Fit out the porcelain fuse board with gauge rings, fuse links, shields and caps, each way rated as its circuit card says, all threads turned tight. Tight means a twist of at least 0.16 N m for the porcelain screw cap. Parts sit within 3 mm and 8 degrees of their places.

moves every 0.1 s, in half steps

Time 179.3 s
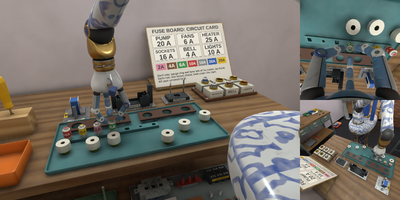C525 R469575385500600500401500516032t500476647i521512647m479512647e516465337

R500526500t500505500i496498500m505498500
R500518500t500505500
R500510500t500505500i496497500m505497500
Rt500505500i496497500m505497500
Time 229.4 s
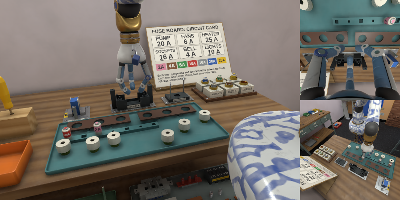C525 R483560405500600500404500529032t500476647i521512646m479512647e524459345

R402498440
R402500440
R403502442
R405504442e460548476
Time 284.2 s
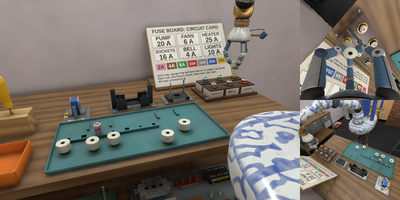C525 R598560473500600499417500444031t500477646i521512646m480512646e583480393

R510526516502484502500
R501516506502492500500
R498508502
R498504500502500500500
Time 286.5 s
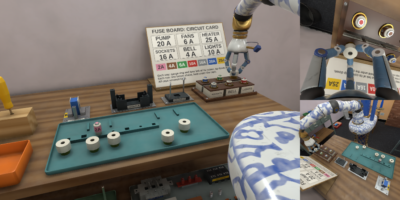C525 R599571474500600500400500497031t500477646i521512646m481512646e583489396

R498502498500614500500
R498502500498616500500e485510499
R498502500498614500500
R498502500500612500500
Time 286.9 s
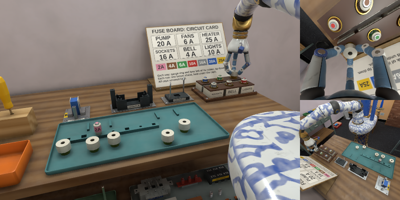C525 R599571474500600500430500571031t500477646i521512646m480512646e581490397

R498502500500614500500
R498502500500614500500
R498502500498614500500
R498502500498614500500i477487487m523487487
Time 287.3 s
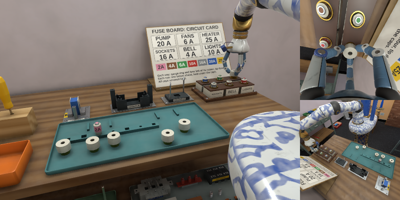C525 R599571474500600500515500599031t500477646i521512646m480512646e579491397

R498502500500612500500e484510502
R498502500500614500500
R498502502500614500500
R498502502498612500500
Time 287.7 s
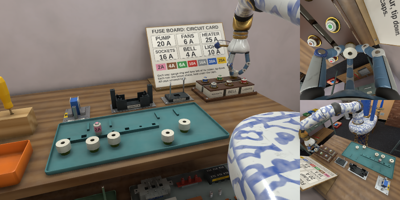C525 R599571474500600500582500557031t500477646i521512646m480511646e577493397

R498502502498614500500
R498502502500614500500
R500502502500614498500
R500502502498614498500
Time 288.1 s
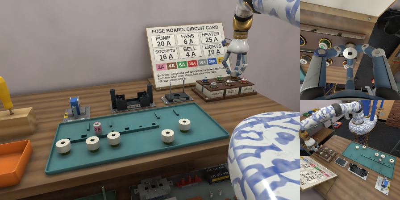C525 R598571474500600500598500479031t500477646i521512645m480511646e576494397

R500502502498614500500t500514494i483490491m518490491
R500502500500612500500t500505499i494496498m507496498
R500502500500606498500t500499500i501500500m499500500e486510503
R500502500498568498500t500499500i501500500m499500500
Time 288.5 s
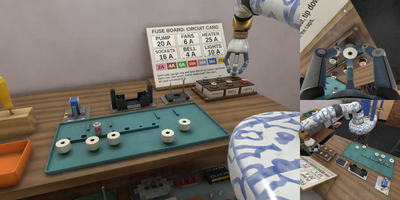C525 R598571474500600500553500415033t500476647i522513646m479512647e574495397

R500504502498526500500t500498500i501501500m499501500
Rt500498500i501501500m498501500
Rt500496500i503502500m497501500
Rm497501500
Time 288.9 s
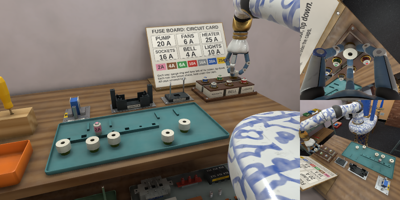C525 R598572474500600500543500410038t500473647i524514646m477514647e575496397

R500498500502478500500i501501500
R500498500502436500500i501501500m498501500
R500498500502402500500t500499500
R502500500500388500500m499501500
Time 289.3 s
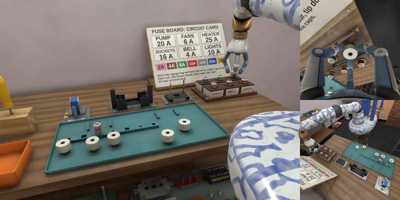C525 R598572474500600500574500433043t500471646i525515646m474515647e575495397

R500500498500386502500t500499500i501500501
R500500500502386502500t500499500
R500498500502386502500e502494498
R500498500502388500500
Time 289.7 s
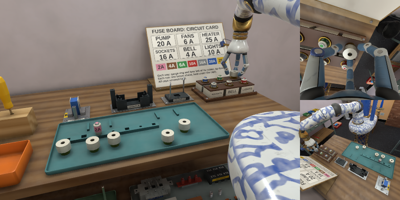C525 R598572474500600500600500509045t500470647i526515647m474515647e576493397

R500500500500386500500
R500498500500388500500
R500498500502388500500
R500498498502388502500
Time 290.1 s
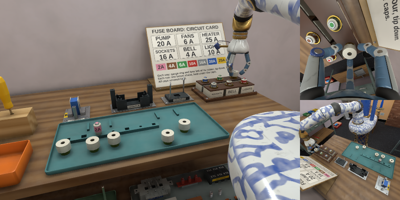C525 R598572474500600500562500579045t500469647i526515647m474515647e578492397

R500500498500386502500
R500500500500386500500e506500501
R500500500502386500500
R498500500502386500500
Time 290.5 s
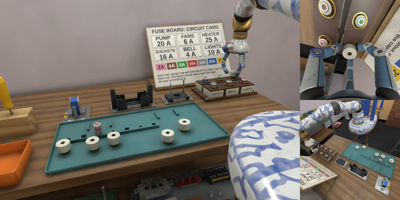C525 R598572474500600500494500600045t500469647i526515647m474515647e579491397

R502498500500386500500
R500498500500386500500
R500498500502386500500
R500498500502386500500
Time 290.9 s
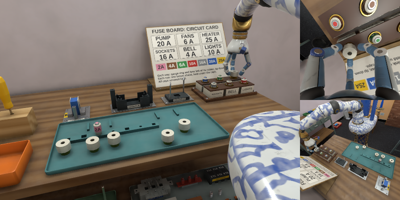C525 R598572474500600500417500556045t500469647i526515647m474515647e582489396

R500500500500386500500e508502500
R500500500500388500500
R500500500500388500500t500505500i495497500m505497500
R500498500502386502500
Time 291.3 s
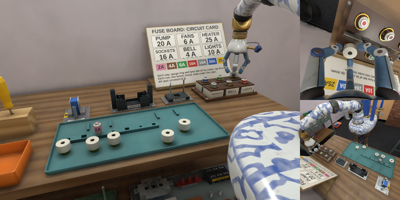C525 R598572474500600500403500477044t500470647i526515647m474515647e584489396

R500500500502406502500t500505500i495497500
R500498500500450500500t500505500i495497500m505497500
Rt500505500i499499499m505497500
Rt500499500m502499500
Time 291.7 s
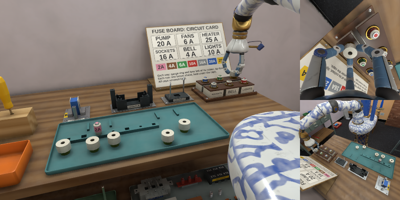C525 R598572474500600500421500438034t500475647i522514648m479512647e586489396

Rt500507497i490493495m509495496
R500500500500522500500t500513494i481488491m516491491
R500500500500564500500t500515494i480488491m518490490
R500500500500598500500
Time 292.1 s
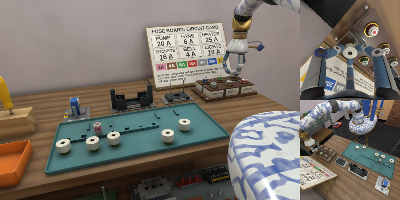C525 R598572474500600500415500448032t500476646i522512646m481512646e585489396

R500500500500612500500t500515494i480489491m517489491e482504502
R500500500498614500500t500517493i477488489m519488489
R500500498498614498500t500519491i475487486m521487487
R500500498498612498500i474487486m523486486
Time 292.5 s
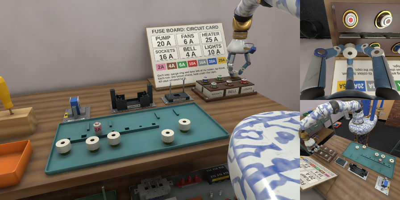C525 R598572474500600500406500535031t500476646i521512647m481511646e582490396

R500500500500612500500
R500500500500614500500i476486486
R500500498500614500500
R498500500498614500500
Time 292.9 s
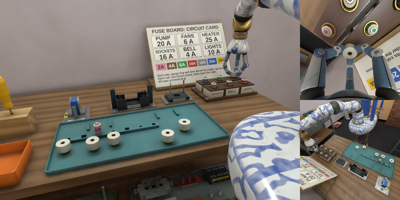C525 R599572474500600500461500592031t500476646i520512646m481511646e580490397

R498500500498614500500
R498500500498614500500e486512501
R498500498500614500500
R498500500498614500500
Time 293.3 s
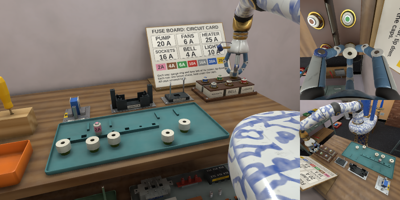C525 R599572474500600500541500591031t500476646i520512646m480511646e578492397

R498500500498614500500
R498502500498614498500
R498500500500612498500
R498500500500612500500
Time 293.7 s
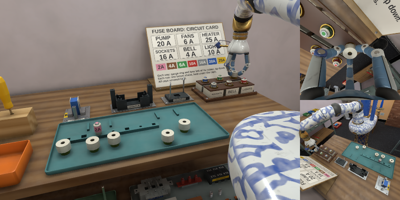C525 R599572474501600500595500532031t500476646i520512646m480511646e576493397

R498502500500614500500
R498502502498614500500
R498500502498614500500e492516502
R498502502498614500500t500511496i486492494m514492494
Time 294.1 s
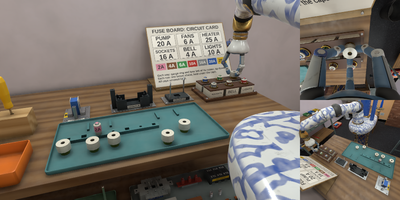C525 R598572474500600500588500452031t500476646i520512646m480511646e575495397

R498502502500614498500t500501500i499499500m502499500
R500502502500594500500t500499500i501500500m499500500
R500502500500550500500t500498500i501500500
Rt500497499i501500499m499500499
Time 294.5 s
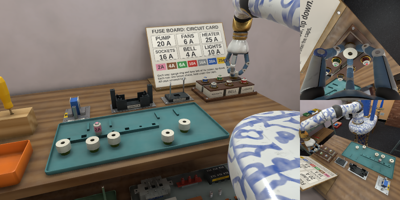C525 R598572474500600500543500410035t500475646i522513647m479513647e574496397

Rt500497500i501501500m498500500
Rt500495500i504503500m494502500
R500500502500496500500t500497501i505503500m494503500
R500500500500462500500i504502500m496502500
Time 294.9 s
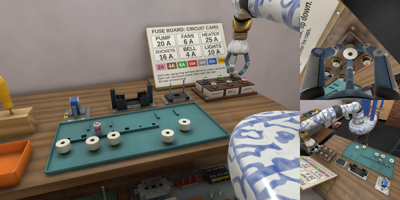C525 R598572474500600500544500410043t500470646i525515647m475514647e574496397

R502500500500420500500t500499500i501500500
R500498500502394502500
R500498500502388502500
R500498500502386500500e504494501
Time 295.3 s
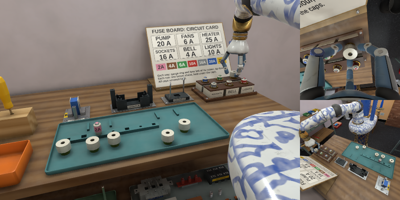C525 R598572474500600500590500457045t500469646i526515647m473515647e575494397

R502500500500386500500
R500500500500386500500
R500498500502388502500
R500498500502386502500
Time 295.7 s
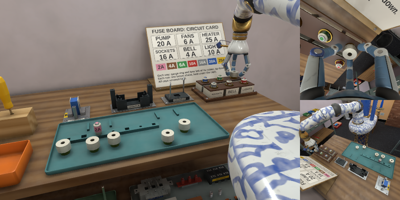C525 R598573474500600500596500527045t500469646i526515647m473515647e577493397

R500498500502386500500e502496500
R500500500500388500500
R498500498500388500500
R502500500500386500500
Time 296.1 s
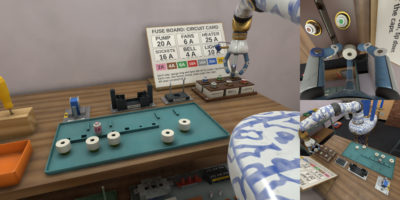C525 R598572474500600500537500593045t500469646i526515647m473515647e578492397

R500498500502386502500
R500498500502388502500
R500498500502388500500
R500500500500386500500e504502499
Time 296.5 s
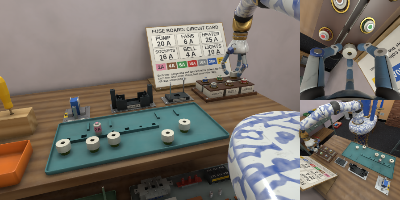C525 R598572474500600501457499590045t500469646i526515647m473515647e580490397

R500498500500386500500
R500500498500386500500
R502500500502388500500
R500498500502388500500
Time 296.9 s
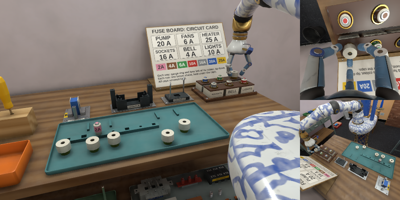C525 R598573474500600500404500529045t500469646i526515647m473515647e582490397

R498498500502388500500t500501500i499499500m502499500
R500498500500386500500t500504500i496497500m505498500
R500500500500390500500
R500500500500424500500t500504500i496498500m505498500
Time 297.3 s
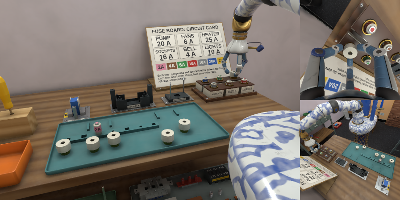C525 R598572474500600500413500451039t500472646i524513647m476514647e585489396

Rt500504500i496498500m505497500
R500498500500494500500t500504500i500500499m505497500
Rt500499500m502499500
R500500500500502500500t500506498i491494496m508495496
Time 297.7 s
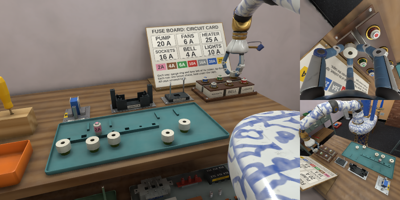C525 R598572474500600500421500439036t500474647i523514646m479512647e585489396

R502500500500536500500t500512495i482489493m516491492
R502500500500580500500i484490493m515491492
R500500500500608500500t500513494i482490492m516490491
R500500500500614500500t500515493i480489490m518488489e482506502
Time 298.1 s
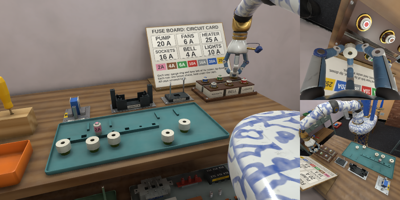C525 R598572474500600500402500482032t500475646i522512646m481512646e584489396

R500500498498614500500t500517492i477488488m520487488
R500500498498614500500t500518492i475487487m522486487
R500500498498614500500i476488487
R500500498498614498500
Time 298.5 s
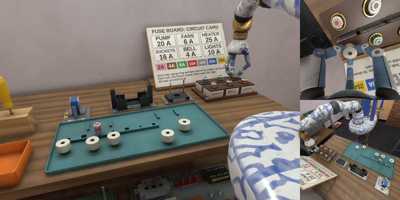C525 R599573474500600500420500559031t500476646i521512646m481511646e581490397

R500500498498614498500
R498500498500614500500
R498500498500614500500
R498500498498614500500
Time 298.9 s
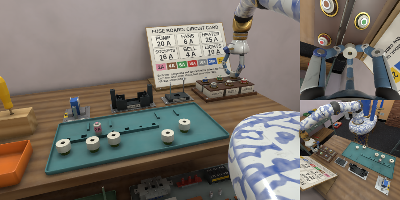C525 R599573474500600500499500600031t500476646i521512646m481511646e580491397

R498500500498614500500e486514503
R498500500498614500500
R498500500500612500500
R498500500500612500500
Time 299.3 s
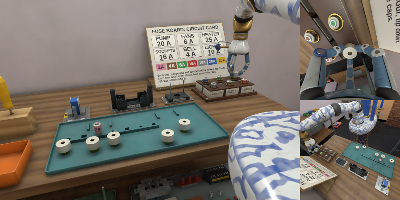C525 R599573474500600500573500568031t500476646i521512646m481511646e577493397

R498500500498612498500
R498502500498612500500
R498502500500614500500
R498500502500614500500
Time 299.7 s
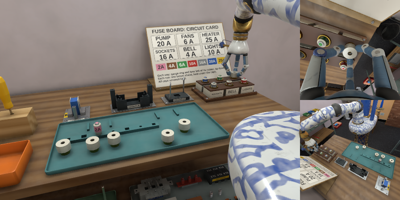C525 R599573474500600500600500493031t500476646i521512646m481511646e576494397

R498502502498614500500
R498502502498614500500t500516493i480490490m520488489
R498502502498614498500t500507498i491495497m509495496e494514501
R500502502498612498500t500499500i500499500m500499500
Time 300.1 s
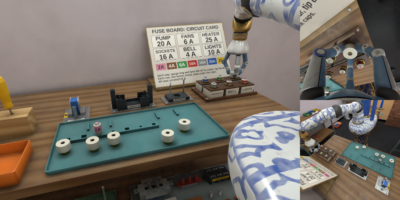C525 R598573474500600500564500423032t500476646i521513646m480512646e575496397

R500502502500578500500t500498500i501500500m499500500
Rt500498500i501500500m499500500
R500502500500506500500t500498500i502501500m499500500
Rt500497500i503502500m498501499
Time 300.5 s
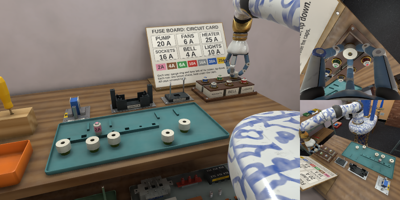C525 R598573474500600500543500410036t500474646i523513646m478513647e574496397

R500500500i503502500m497501499
hold
R500500500500476500500t500499500m497501500
R500500500500432500500t500499500
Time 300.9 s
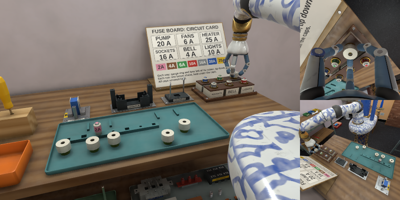C525 R598573474500600500553500415042t500471646i525515646m475514646e574496397

R500498500502398500500e502494502
R500498500502386502500t500499500i501500500
R500498500502386502500
R502498500502386502500
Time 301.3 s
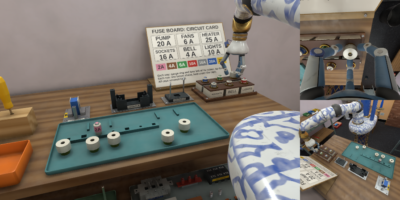C525 R598573474500600500596500471044t500470646i526515646m474515646e575495397

R502500500500386500500e503500497
R500500500500388500500i500501500
R498500500500388500500
R500498500502388502500
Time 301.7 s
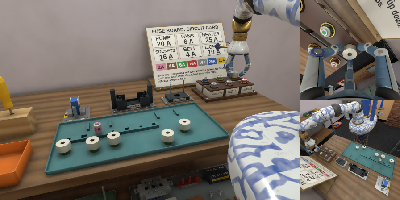C525 R598573474500600500581500558044t500470646i526515646m474515646e577494397

R500498500502386502500
R500498500502386500500
R500500498500386500500
R500498498500386500500
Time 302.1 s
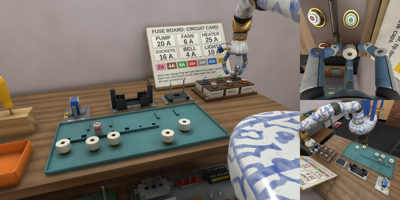C525 R598573474500600500512500599044t500470646i526516646m474515646e579492397

R500498500500386500500e508498500
R500500500500386500500
R498500500500388502500
R500498500502388502500
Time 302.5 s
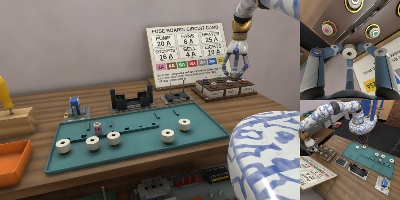C525 R598573474500600500444500583044t500470646i526516646m474515646e581491397

R502498500502386500500
R500500500502386500500e504496499
R500500500500386500500
R500500500500388500500
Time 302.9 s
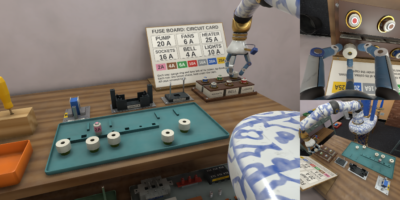C525 R598573474500600500401500515044t500470646i526516646m474515646e582490396

R500498500502388500500t500504500i497497500m503498500
R500498500502388502500
R500498500500412500500i496498500
R500500500500454500500t500504500i496498500m503498500
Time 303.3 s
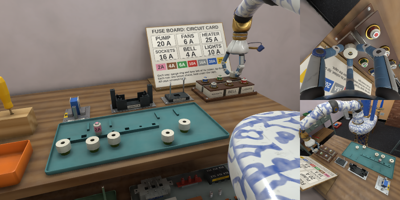C525 R598573474500600500420500440038t500474646i524514646m477513646e585489396

Ri500501500m503498500
Rt500504500i501500500m503498500
Rt500499500i500499500m500501500
R500500500500524500500t500509497i487492495m511494496
